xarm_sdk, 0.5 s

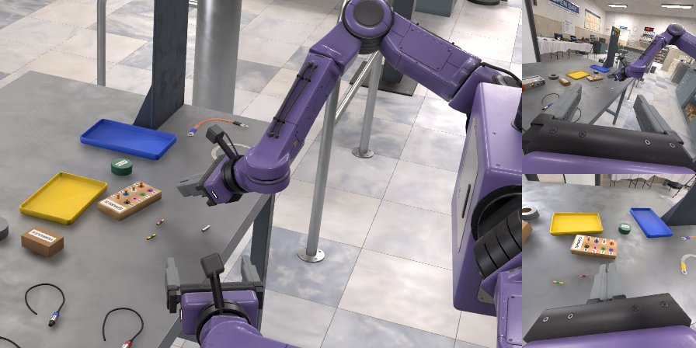R 620 -156 67, 77 -36 -52, -25 -93 27, 4. L 480 279 197, 35 -93 -7, -93 -35 1, 94. Camera 285 1258 894, 12 -87 -48, -98 -18 9
right.set_servo_cartesian([620.1, -156.1, 67.3, 152.3, -53.8, 8.0])
right.set_gripper_position(33)
left.set_servo_cartesian([480.4, 279.2, 197.4, 174.8, -86.0, -64.1])
left.set_gripper_position(850)

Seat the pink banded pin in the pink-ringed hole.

right.set_servo_cartesian([657.7, -153.0, 77.2, 135.1, -5.4, 59.9])
right.set_gripper_position(0)
left.set_servo_cartesian([480.7, 279.0, 197.4, 174.6, -86.0, -63.9])
